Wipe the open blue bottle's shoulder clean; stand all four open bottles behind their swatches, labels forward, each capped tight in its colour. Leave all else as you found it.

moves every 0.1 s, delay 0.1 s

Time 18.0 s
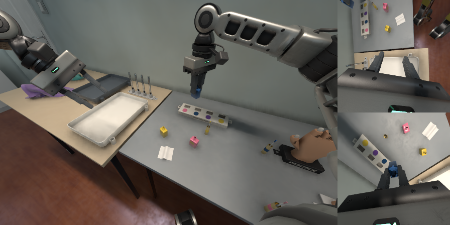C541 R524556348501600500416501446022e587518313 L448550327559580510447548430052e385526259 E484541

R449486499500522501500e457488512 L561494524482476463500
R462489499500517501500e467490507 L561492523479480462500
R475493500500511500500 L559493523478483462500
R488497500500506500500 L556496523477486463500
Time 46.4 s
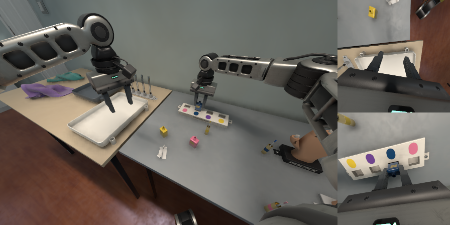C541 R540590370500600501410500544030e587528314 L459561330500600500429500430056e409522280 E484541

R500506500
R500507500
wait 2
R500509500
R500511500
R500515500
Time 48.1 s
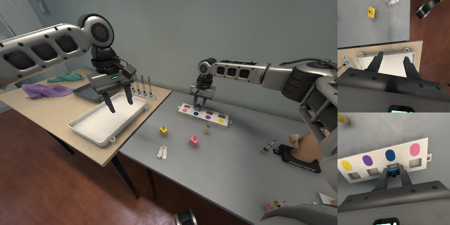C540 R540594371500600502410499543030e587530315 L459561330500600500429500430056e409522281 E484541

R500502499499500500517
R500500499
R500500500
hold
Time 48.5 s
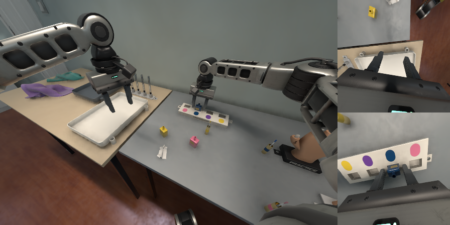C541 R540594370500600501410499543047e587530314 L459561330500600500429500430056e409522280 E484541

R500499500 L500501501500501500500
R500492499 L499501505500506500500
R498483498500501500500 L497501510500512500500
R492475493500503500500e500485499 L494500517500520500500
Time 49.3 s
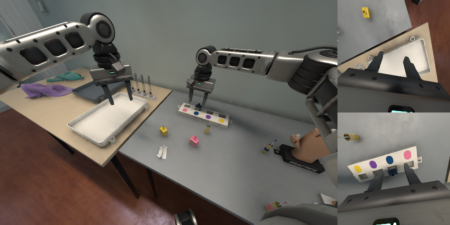C541 R533582364500600501413499550055e587524314 L456561340500600499407500463056e414522283 E484541

R455494462499513500500 L495500514501517500500
R454495461499514500500e479492508 L497500507501509500500
R455495462500514500500 L500501503500504501500
R456497463500513500500 L500501500
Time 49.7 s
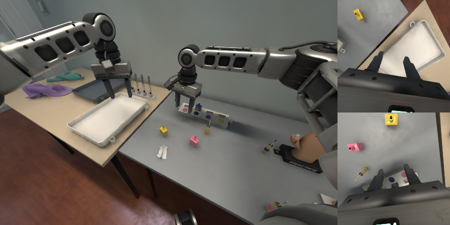C541 R515579348500600500424500565055e580522317 L454561346500600500401500488056e418522285 E484541

R459499465499512500500 L500501500500500500500
R468503472499510500500
R478507481500507500500
R489508491
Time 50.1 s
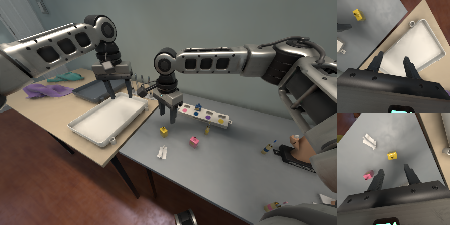C541 R498579333501600500437501577055e569521320 L454562346500600500401500489056e419522285 E484541

R496507497
hold
hold
hold
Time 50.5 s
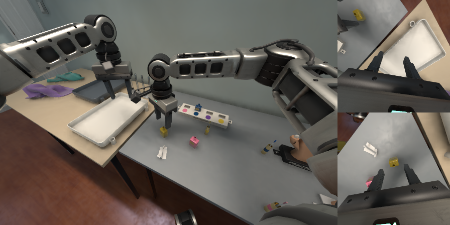C541 R495582331501600500439500579055e566522321 L454562346500600500401500489056e419522285 E484541

R500505500e500500500
R500510500500499501500e500502500
R500517500500498501500e499507501
R500522500500498500500e500509501
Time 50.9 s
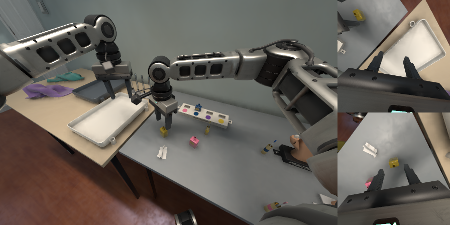C541 R495584331500600500438500578055e566523321 L454561346500600500401500489056e419522285 E484541

R500524500
R500522499500499500500
R500515500
R500509500
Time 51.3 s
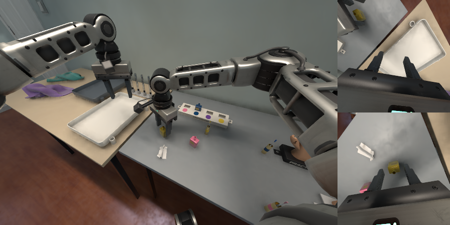C541 R495593331500600500437500577055e566526321 L454561346500600500401500489056e419522285 E484541

hold
hold
R500500500500500500460
R500500500500500500460
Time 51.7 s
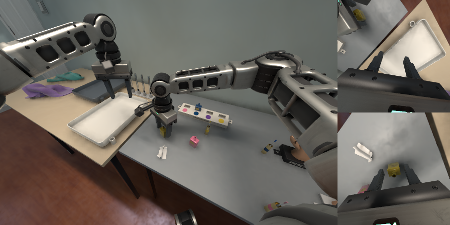C541 R495595331500600500437500577055e565527321 L454561346500600500401500489056e419522285 E484541

R500500500500500500460
R500500500500500500490
R500500500500500500490
R500500500500500500490
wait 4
R500493500
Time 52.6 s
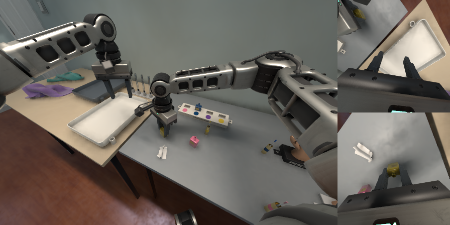C541 R495595331500600500437500577030e565527321 L454561346500600500401500489056e419522285 E484541

R500486500
R502478501
R506473502500499500500
R513470504500498500500
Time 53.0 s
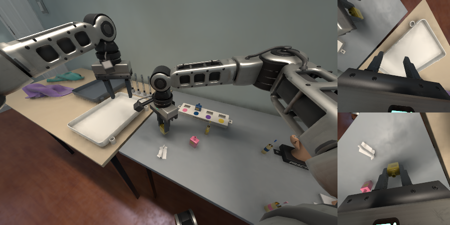C541 R496588331500600500436500577030e566525321 L454561346500600500401500489056e419522285 E484541

R522471507499496500500
R533477511499494500500
R542485514500493500500e534493488
R550493517500492499500
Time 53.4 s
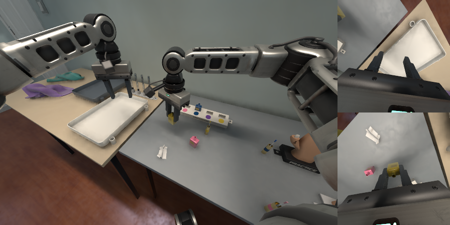C541 R507578335500600500431500573030e575521318 L454561346500600500401500489056e419522285 E484541

R554498519500491499500
R556500520500491500500
R557501519500491500500
R557503519500491499500
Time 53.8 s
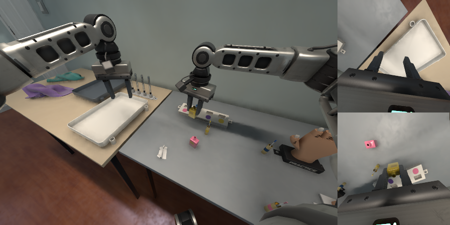C541 R533577344500600500421500562030e596523309 L454561346500600500401500489056e419522285 E484541

R555506519500491499500e527503479
R554509519500491500500
R551511518501491500500
R545515515501492499500
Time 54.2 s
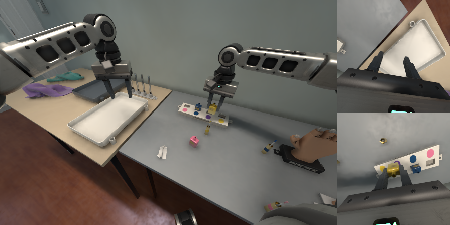C541 R553579351500600499415500553030e604524302 L454561346500600500401500489056e419522285 E484541

R536516512500493499500
R526514509500495500500
R518511506500497500500
R510508503
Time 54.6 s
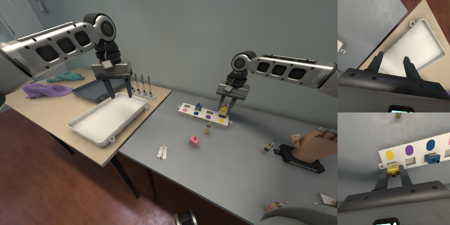C541 R567585356500600500411500545030e609527297 L454561346500600500401500489056e419522285 E484541

R503505501
hold
hold
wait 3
R499501500
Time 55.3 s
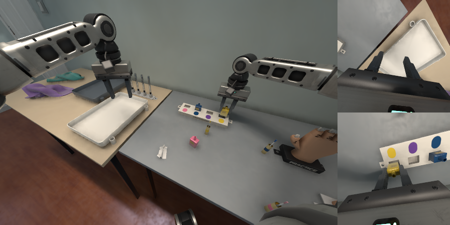C541 R569587356500600500410500544030e610528297 L454561346500600500401500489056e419522285 E484541

R499503500501500500500
R499506500
R499508500
R499509500
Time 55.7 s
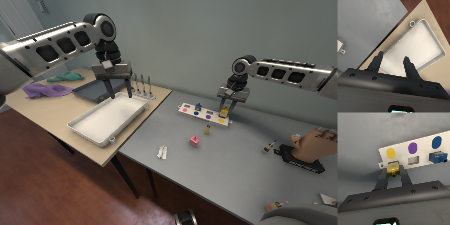C541 R568589356500600500410500544030e610529297 L454561346500600500401500489056e419522285 E484541

R499508500
R500506500
R500506500 L500500500
R500507500
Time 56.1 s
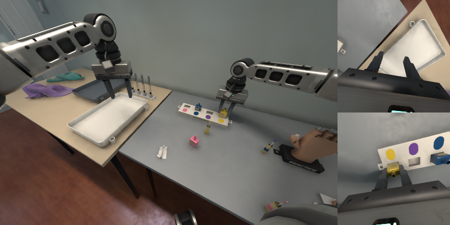C540 R568591356500600501410500544030e609529298 L454561346500600500401500489056e419522285 E484541

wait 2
R500509500
R500511500
R500515500
R500519500
R500524500
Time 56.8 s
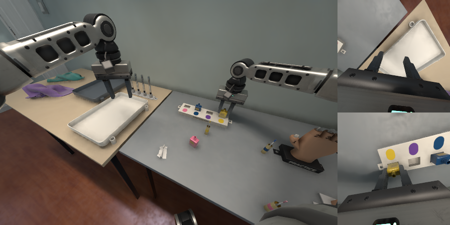C540 R568591357500600501410500544030e610529298 L454561346500600500401500489056e419522286 E484541

R500525499
R500523499
R500521499499499500500
hold
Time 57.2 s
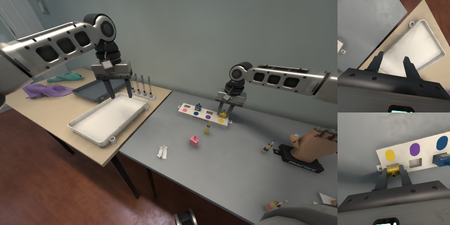C540 R568594357500600502410500544030e609530298 L454561346500600500401500489056e419522286 E484541

hold
R500516499e499500500
R500511499
R500505499
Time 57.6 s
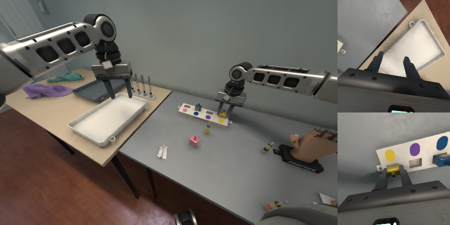C540 R568594357501600502410500544030e609530298 L454561346500600500401500489056e419522286 E484541

R500501499499499500517
R500500499
hold
hold
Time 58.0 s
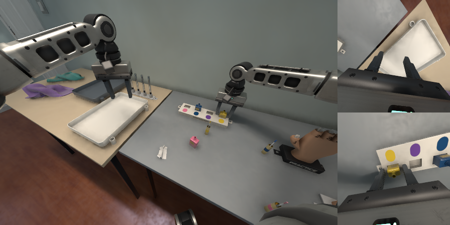C541 R568594356501600501410500544047e610530297 L454561346500600500401500489056e419522285 E484541

R500499500
R499492500
R498484499500501500500
R493476494500502500500
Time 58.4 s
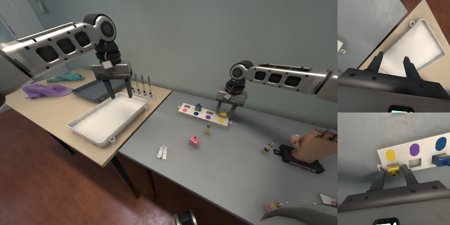C541 R568592356501600501410500543047e609530297 L454561346500600500401500489056e419522285 E484541

R486471487500504500508
R476472478500507500500
R468477470499509500500
R462485465499510500500e497493503
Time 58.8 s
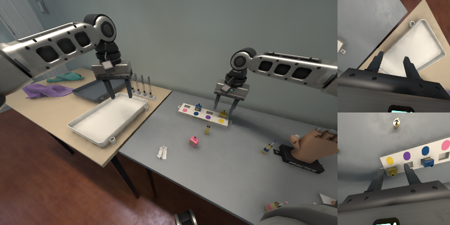C541 R558579347501600501414500552055e610527297 L454561346500600500401500489056e419522285 E484541

R458492462499511501500e494493506
R456497460499512501500e491493509
R456500460499512500500
R458503462500511500500
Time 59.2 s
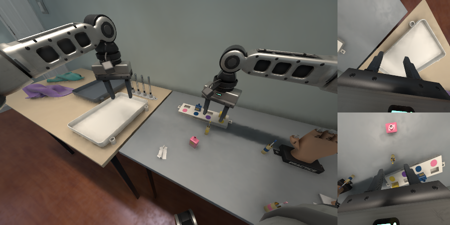C541 R543577333500600500423500564055e607524299 L454561346500600500401500489056e419522285 E484541

R462505465499510500500
R472508474499508501500
R481509483499505501500
R490509491500503501500
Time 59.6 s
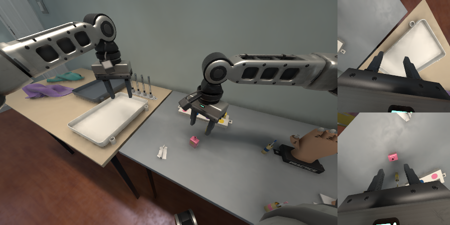C541 R528580319500600500432500573055e599523307 L454561346500600500401500489056e419522285 E484541

R496506497
R500503500
R500501500
hold
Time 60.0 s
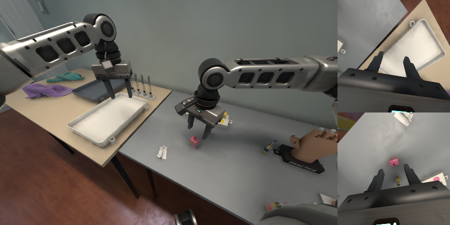C541 R527581318500600500433500574055e598523307 L454561346500600500401500489056e419522285 E484541

hold
R500505500500499500500
R499510500500497500500
R499517499500496500500
R499522499500497500500e498505502
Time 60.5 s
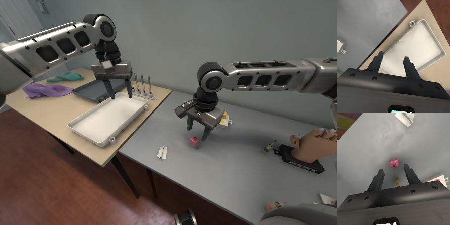C541 R526584318500600500431500572055e598524307 L454561346500600500401500489056e419522285 E484541

R499524499500498500500
R499522500500498500500
R500516500
R500509500
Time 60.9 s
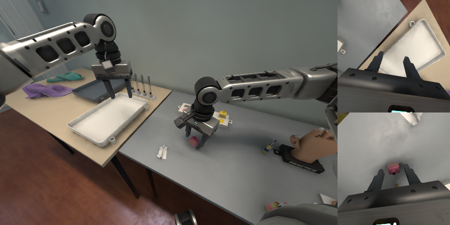C541 R526594318500600500428500570055e597527308 L454561346500600500401500489056e419522285 E484541

R500503500
hold
hold
R500500500500500500460
R500500500500500500460
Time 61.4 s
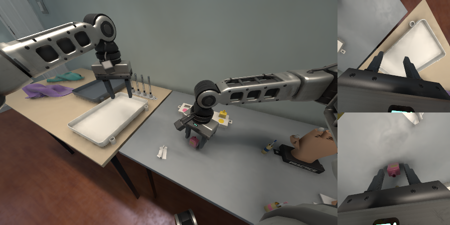C541 R526595318500600500429500570055e597528309 L454561346500600500401500489056e419522285 E484541

R500500500500500500460
R500500500500500500490
R500500500500500500490
R500500500500500500490
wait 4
R500493500
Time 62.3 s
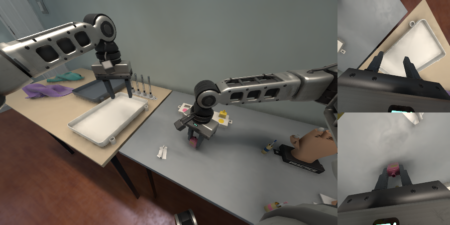C541 R526595318500600500429500570030e597528309 L454561346500600500401500489056e419522285 E484541

R500484500
R500473503
R500466507
R500466517500498500500
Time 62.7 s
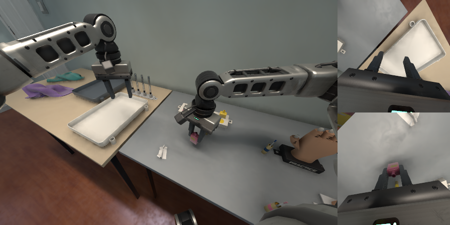C541 R526587319500600500429500570030e597526308 L454561346500600500401500489056e419522285 E484541

R500471528500495500500
R500482542500493500500e489491506
R500492552500492499500
R500499558500491499500
